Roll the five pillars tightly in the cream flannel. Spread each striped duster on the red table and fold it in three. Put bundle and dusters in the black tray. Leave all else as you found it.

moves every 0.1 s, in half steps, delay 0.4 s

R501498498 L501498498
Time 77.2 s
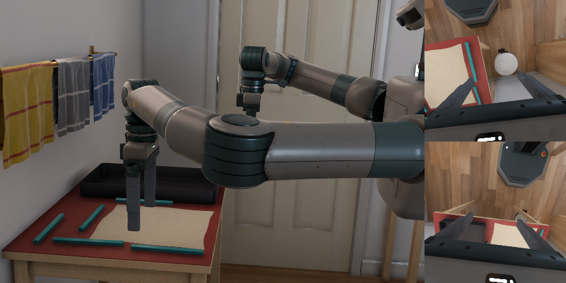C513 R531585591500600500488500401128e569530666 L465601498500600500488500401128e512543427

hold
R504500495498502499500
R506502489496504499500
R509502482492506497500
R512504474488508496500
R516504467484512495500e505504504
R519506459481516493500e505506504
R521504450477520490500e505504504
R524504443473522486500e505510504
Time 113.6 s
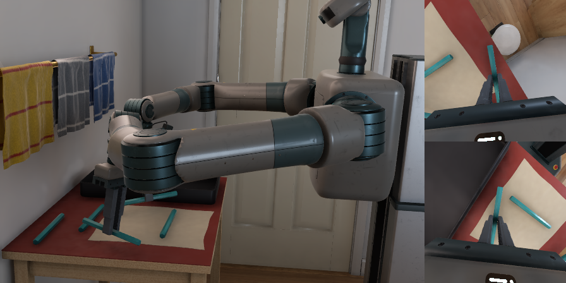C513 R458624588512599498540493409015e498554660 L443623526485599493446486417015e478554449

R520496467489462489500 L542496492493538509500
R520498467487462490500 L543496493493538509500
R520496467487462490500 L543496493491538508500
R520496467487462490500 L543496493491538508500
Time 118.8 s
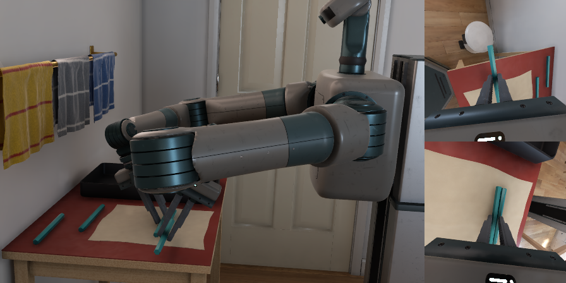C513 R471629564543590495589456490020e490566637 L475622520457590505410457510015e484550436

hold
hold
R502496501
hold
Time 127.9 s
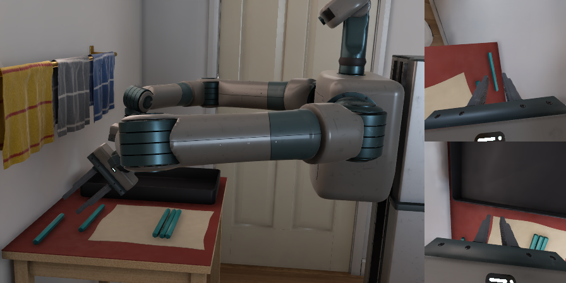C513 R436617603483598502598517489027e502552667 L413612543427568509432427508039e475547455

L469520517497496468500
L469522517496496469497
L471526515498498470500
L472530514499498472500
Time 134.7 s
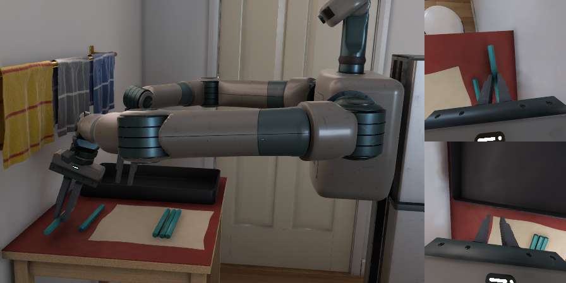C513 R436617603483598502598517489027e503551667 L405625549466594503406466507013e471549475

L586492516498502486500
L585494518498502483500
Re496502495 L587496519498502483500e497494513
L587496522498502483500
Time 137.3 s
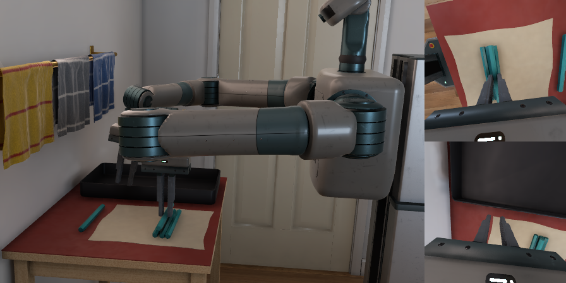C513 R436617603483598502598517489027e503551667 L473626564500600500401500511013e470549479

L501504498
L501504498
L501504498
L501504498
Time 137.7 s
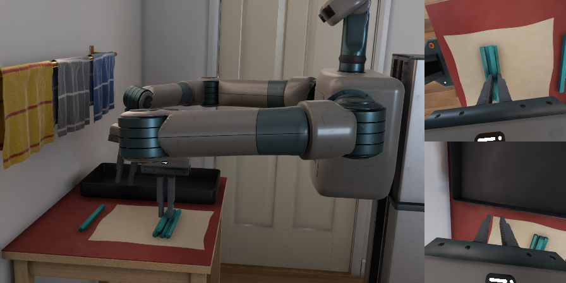C513 R436617603483598502598517489027e503551667 L473627564500600500401500511013e470550479

L501504498
L501504498
L503504500
L503504500
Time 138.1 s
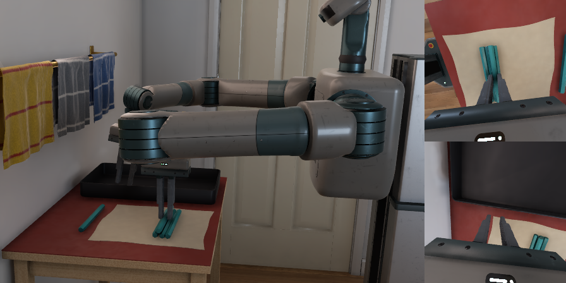C513 R436617603483598502598517489027e503551667 L472628564500600500401500511013e470550479

hold
L501500498
hold
hold
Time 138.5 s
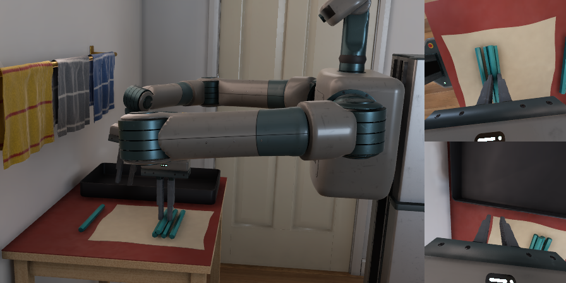C513 R436617603483598502598517489027e503551667 L472629564500600500401500511013e470551479

hold
hold
hold
L503498500500500500510
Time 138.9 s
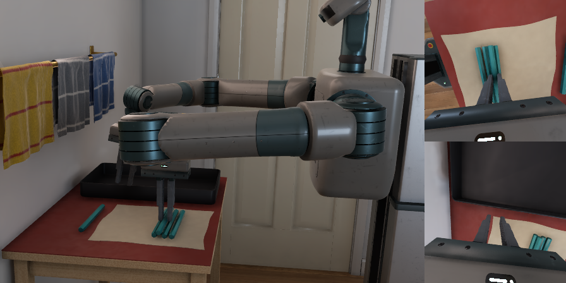C513 R436617603483598502598517489027e503551667 L472629564500600500401500511013e470551479

L503498500500500500506
hold
hold
hold
hold
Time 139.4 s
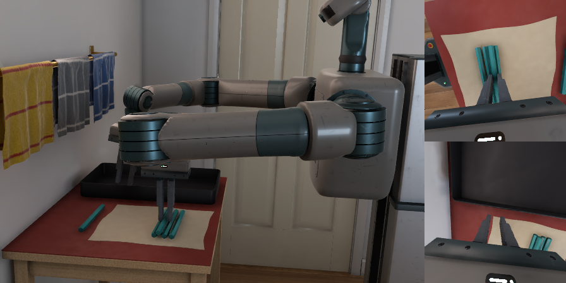C513 R436617603483598502598517489027e503551667 L472629564500600500401500511015e470551479

hold
hold
L501488498
L501476498
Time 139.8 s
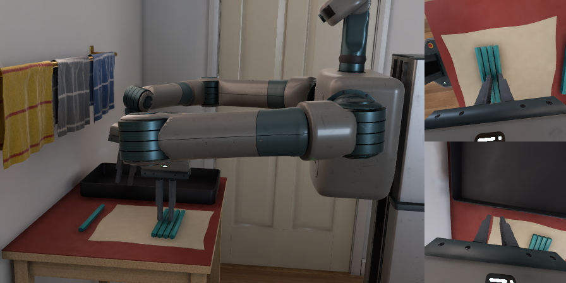C513 R436617603483598502598517489027e503551667 L473629564500600500401500511019e470551479

L501460498
L501450498e499468502
L501452498e497468500
L503462500
L501476498
hold
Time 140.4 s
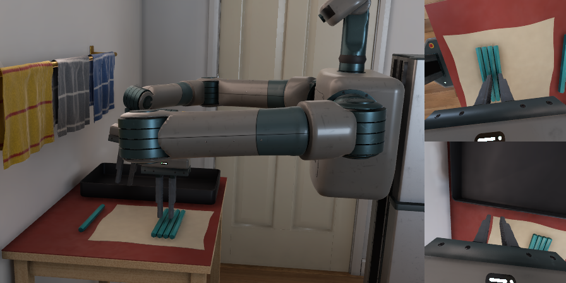C513 R436617603483598502598517489027e503551667 L472626564500600500401500511019e470548479

L501494498
hold
hold
hold
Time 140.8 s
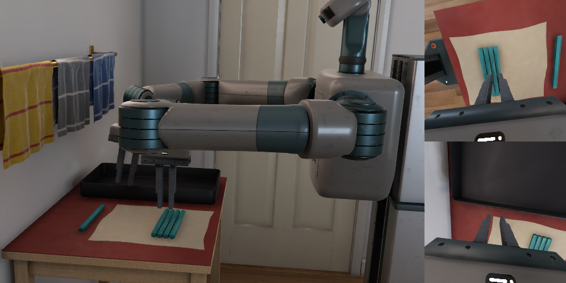C513 R436617603483598502598517489027e502551667 L473620564500600500401500511019e470545479

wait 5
R497500485500500503500 L508498486
R492502471 L516498472500500500503
R484506452502500507500 L525496451
R478506437501500508500 L533496437
R475508428501500511500 L537496430
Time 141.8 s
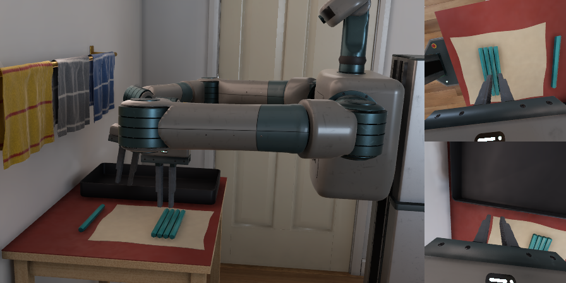C513 R436617603483598502598517489027e502551667 L472619564500600500401500511019e470544479

R473508424501500511500 L539496427500500500503
R473508424500500513500 L541496428
R472508425500500513500 L541496428
R473508426500500513500 L541496428
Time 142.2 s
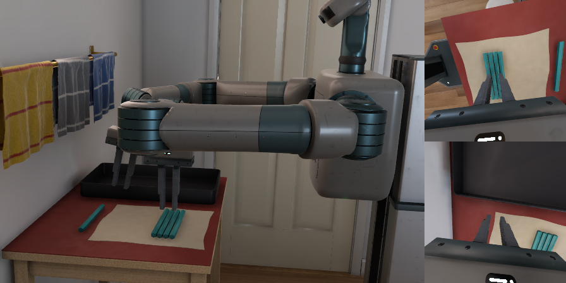C513 R434618597480598503597520489027e499552663 L476619557500600500401500511022e471544473

R473510426501500511500 L539494427498500499504e521492430
R474514432501500511500 L539494427
R474522442501500511500 L538496431
R473534459 L532498442
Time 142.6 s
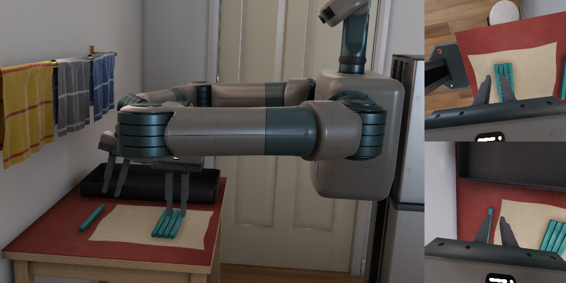C513 R428620583473596503596527489027e493555651 L483619544500600501401500511025e474544458

R475544473 L526498457
R478544486e494520472 L515498474
R485538496e496518482 L510498487
R492522501
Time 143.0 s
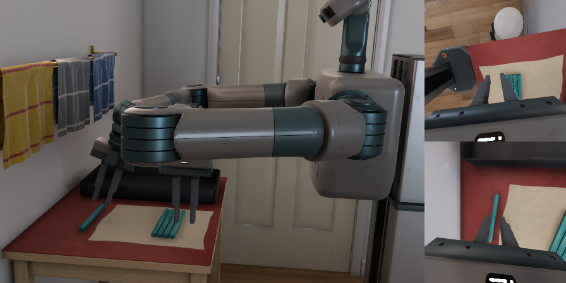C513 R424622573468595504594532489027e491556643 L488618533500600501401500511029e477543450

hold
R500502500
hold
L502498501
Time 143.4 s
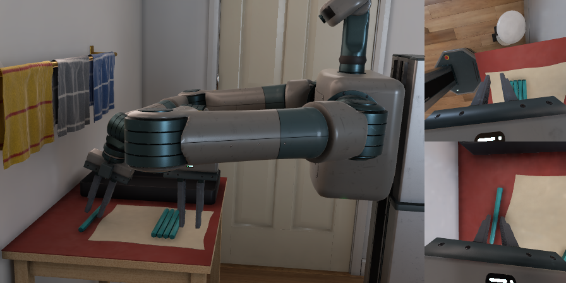C513 R420630570467594504594534489027e489560638 L491618528500600500401500511029e479543444

hold
hold
hold
hold
R503496502
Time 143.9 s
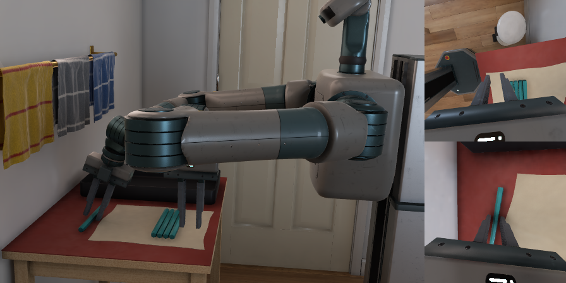C513 R420631570466594504593534489027e489560638 L491618527500600500401500511029e479543444

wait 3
R502498501500500500497
hold
R502500501500500500497
hold
R503502500
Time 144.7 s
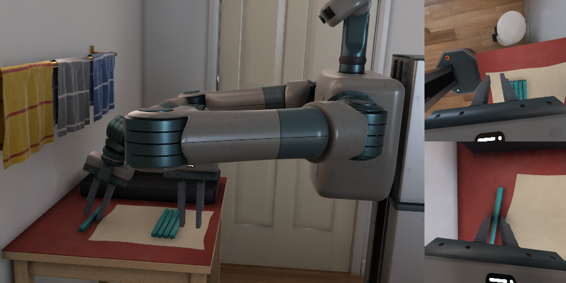C513 R420631570466594504593534489026e489560638 L491618527500600500401500511029e479543444

hold
R503502500500500500495
R502500501
R502500501500500500495
